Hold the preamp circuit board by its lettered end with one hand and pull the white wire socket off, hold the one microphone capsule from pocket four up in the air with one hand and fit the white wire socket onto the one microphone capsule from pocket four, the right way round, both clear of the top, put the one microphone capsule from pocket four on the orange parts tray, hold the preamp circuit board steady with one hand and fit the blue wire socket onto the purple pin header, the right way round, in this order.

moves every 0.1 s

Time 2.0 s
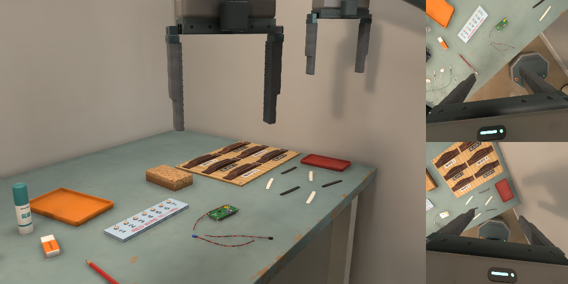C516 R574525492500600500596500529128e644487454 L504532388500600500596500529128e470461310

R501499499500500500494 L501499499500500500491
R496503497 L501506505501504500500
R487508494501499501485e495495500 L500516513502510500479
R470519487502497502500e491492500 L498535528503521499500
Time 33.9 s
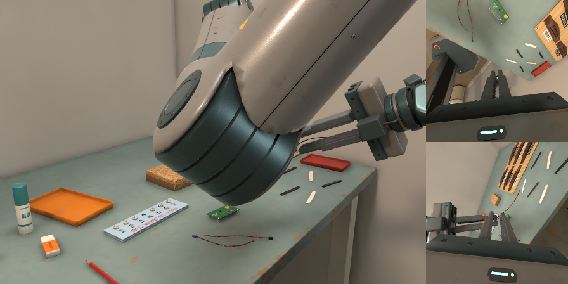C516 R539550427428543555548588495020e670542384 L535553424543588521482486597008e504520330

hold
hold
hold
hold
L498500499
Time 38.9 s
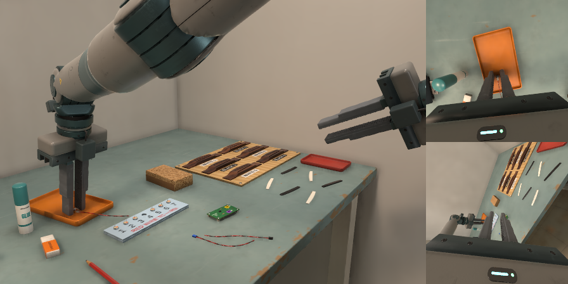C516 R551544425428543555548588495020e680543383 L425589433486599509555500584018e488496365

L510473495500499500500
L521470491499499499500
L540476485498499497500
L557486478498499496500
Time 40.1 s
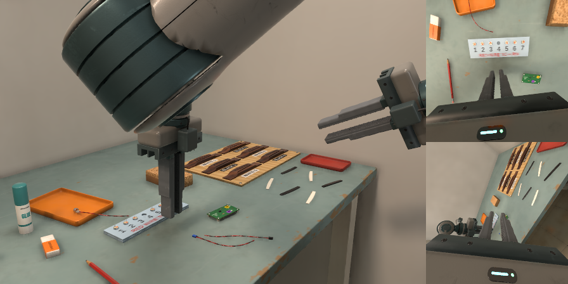C516 R551544425428542555548588495020e680543383 L482582413497600502550500587013e488504328

L526518490498499497500
L513516495
L505510498
hold
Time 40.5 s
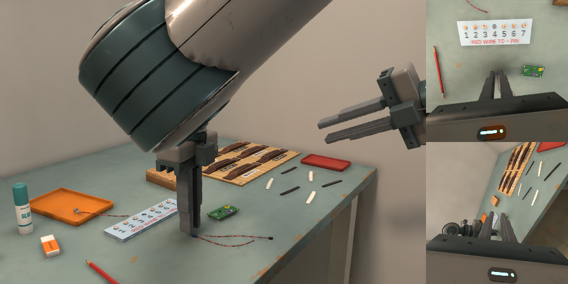C516 R551545425428543555548588495020e680543383 L488587411500600500549500587013e491507327

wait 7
L500499499
hold
hold
L500502500501501500500
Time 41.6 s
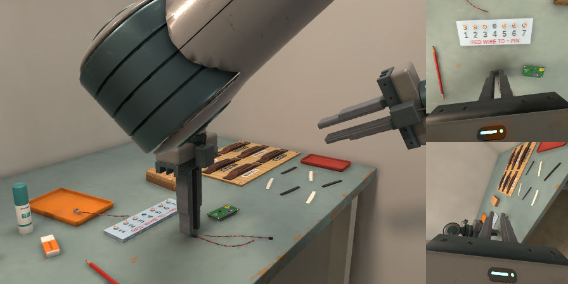C516 R551544425428542555548588495020e680543383 L488588411500600500549500587013e491507327

L499505501
L499507501500502500500
L499506501500502500500
L500504501500502500500
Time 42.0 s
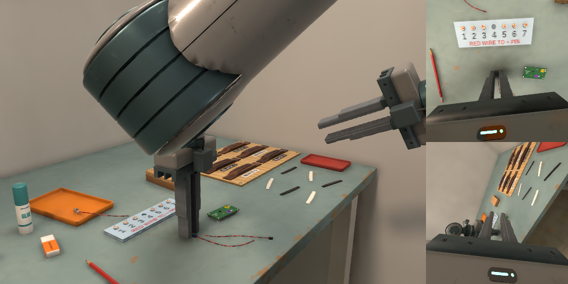C516 R551544425428543555548588495020e680543383 L487590411500600500551500586013e492508328

hold
hold
L501499499500500500487
hold
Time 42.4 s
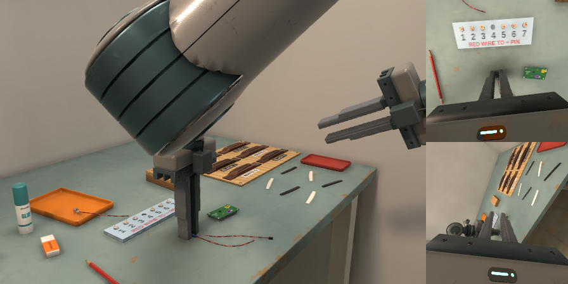C516 R551544424428542555548588495020e680543383 L487591411500600500552500585005e492508328

hold
hold
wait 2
L501497499
L501494499
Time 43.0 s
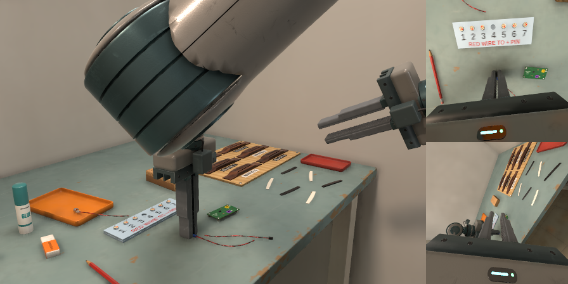C516 R551544425428542555548588495020e680543383 L487590411500600500552500586004e492508328

L501486500
L501478499
L504469497499497500500
R501499498499500501504 L509464493497493499500
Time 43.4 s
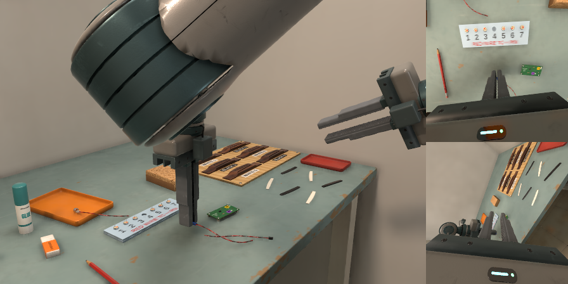C516 R551544425428542555548588495021e680543383 L488583411500600500550500587004e490506327

R498500490497498502500 L521464486493484498500
R495503478493495504511 L532466478488474497500
R489506458488491507500e506501496 L543469471484465496500e499500507
R485509440482487509513e508501495 L549471466481459496500e490489508
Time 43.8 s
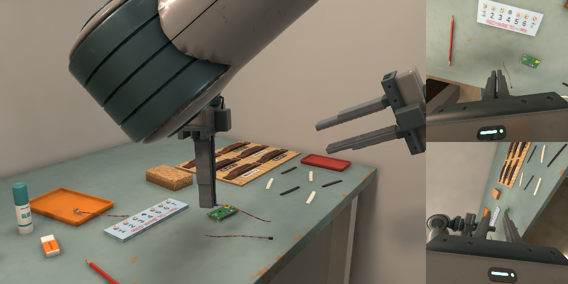C516 R548546415422543545544589490047e681543382 L499571403506599487520511597004e489505327

R480511426478484511500e509501495 L552472463480456495500e481476506
R478512423477482512507e507501496 L554472462480456495500e477469503
R477514433479484511500e503500502 L553473463481457494500e478468499
R477515450483487509496 L550474466482460494500e485477493
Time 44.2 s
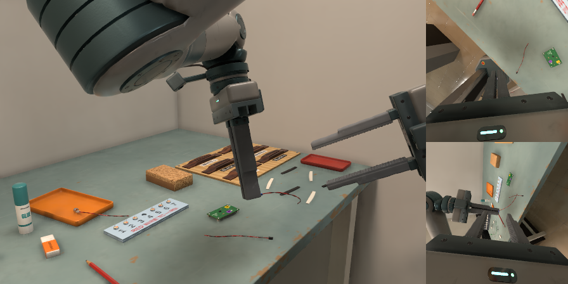C516 R540551391411541518536590474054e683543379 L517562391522594472472533590004e482496328

R477516477489491506500 L540479473485468495500
R477516499494495504475 L529485481489477496500
R481513510 L517492490494487498500
R486509511499499501487 L508496495
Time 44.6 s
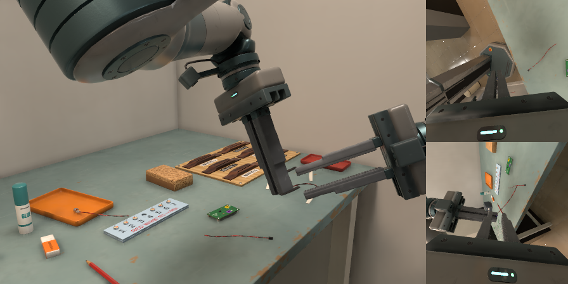C516 R532556389408538510533589469014e679543383 L526558385533589469451545575004e481493325

R493505507
R497502503
hold
hold
hold
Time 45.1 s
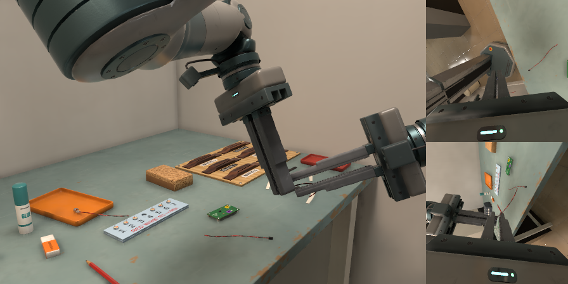C516 R531557391408538510533589469013e677542385 L526557385534589469451545575004e481493325

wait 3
R500499499
R499499498
R498499497
R498499497500499500500
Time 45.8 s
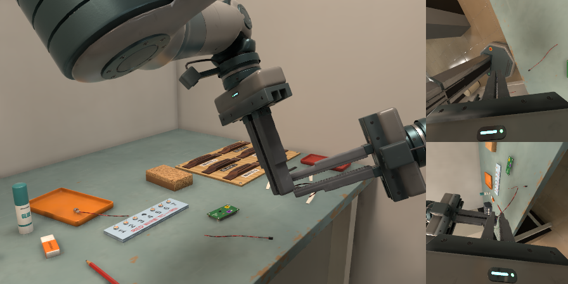C516 R530557390408538510533589469013e677542385 L527557385534589469451545575004e481493325

hold
hold
hold
R501500499500500500487
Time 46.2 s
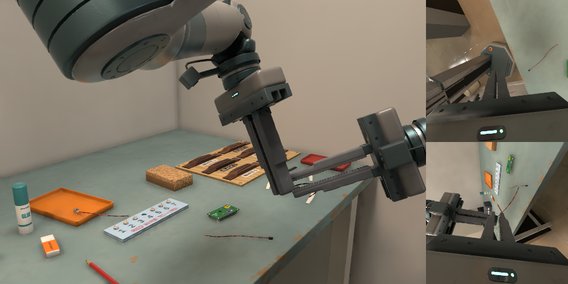C516 R530557390408538509534589469011e676542385 L527558385534589469451545575004e481493325

hold
hold
hold
R501499500
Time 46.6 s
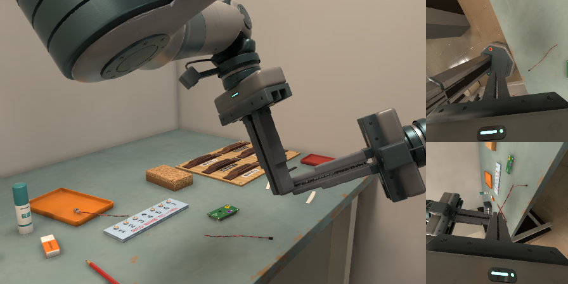C516 R530558390408538509534589469002e676542385 L526558385534589469451545575004e481493325

hold
hold
hold
L501499499500500500512
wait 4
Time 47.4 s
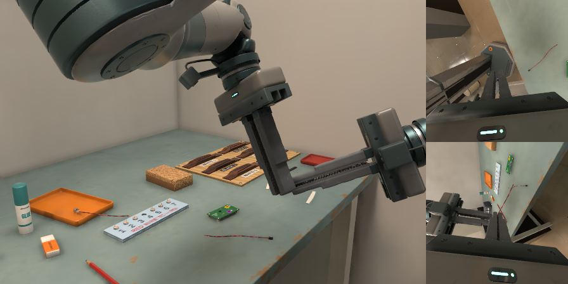C516 R530558390408538509534589469002e676542385 L526558385534589469451545575016e481493325

hold
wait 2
L498500498500501500500
R501499499501500500500 L494501497501502500500
R501499500504498499500 L488503498502509499500
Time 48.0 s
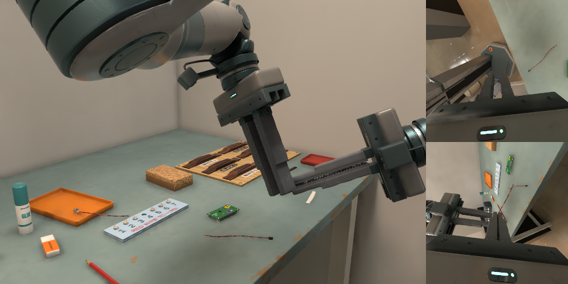C516 R530558390408538509534589469002e676542385 L525558384534589468452545575016e480492324

R502500502509495497500 L484505502505517498505
R503502505517489494500e496490545 L481509510508529497500
R503503508525483491500 L481511519510539497503
R504505510532479489500 L482513525512545496500e498499530
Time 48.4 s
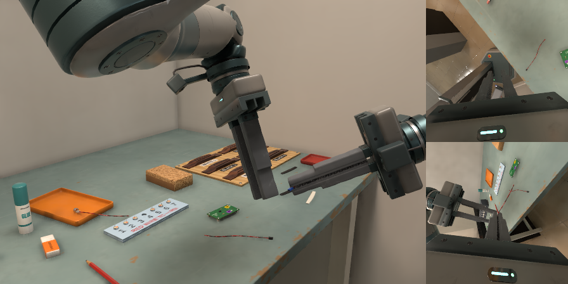C516 R530558391409542507541591489002e675540397 L519561387527590467478539589024e480492328

R504506511536476487500 L483513528513548496504e497496529
R504506510538474487500 L483513528513549496500e498496525
R504505509539474486500 L484513527513550496503
R504506508539474486500 L485513527514550496500
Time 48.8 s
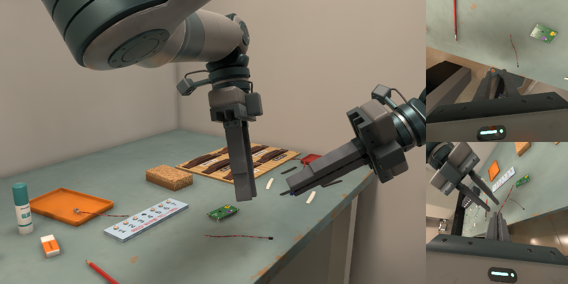C516 R531560395415553502549577542002e668528422 L513566397513594469535525590031e480492337

R504506508539474486500e464452556 L486512527514550496504
R505507509539474486500e461450549 L487512528514549495500
R505508508539474486500e459450541 L487512527513549495503
R505508507537476487500e460454530 L488512526513549496500
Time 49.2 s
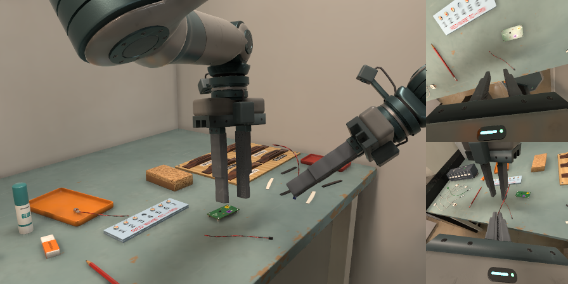C516 R532563398423564505537538585002e656512439 L507571407503598481582509557038e479491340

R504507506533479488500e462459521 L488512525514550496504
R503505505526484491500e470469514 L489511525514550496500
R503503503518489494500 L488511524514550495508
R503502501510494496500 L489511523514550495500
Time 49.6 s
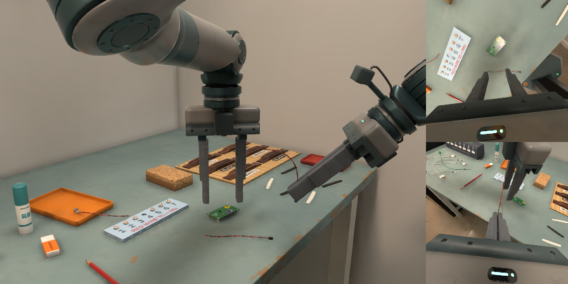C516 R533566400429569512520503598002e645501445 L503575416502600496600498501050e478488340

R502500500504497498500 L488511522514549495500
L490512521513547496500
L491513520512543497500
L496514517510533497500
